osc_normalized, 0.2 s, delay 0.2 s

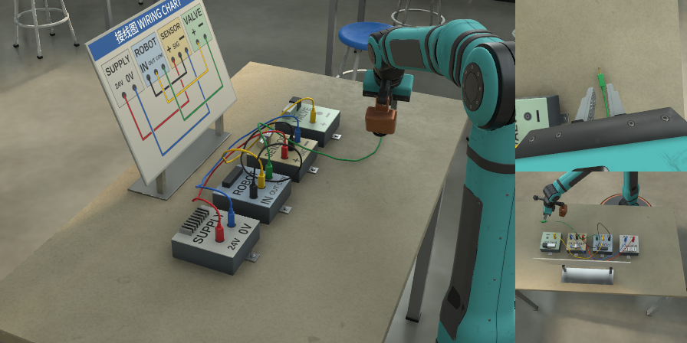R 413 -590 68, 7 -41 -91, -98 -17 1, 22. Camera 40 865 835, 38 -75 -54, -89 -45 1

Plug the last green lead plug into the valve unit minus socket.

[0.000, 0.000, 0.000, 0.000, 0.000, 0.000, 0.60]
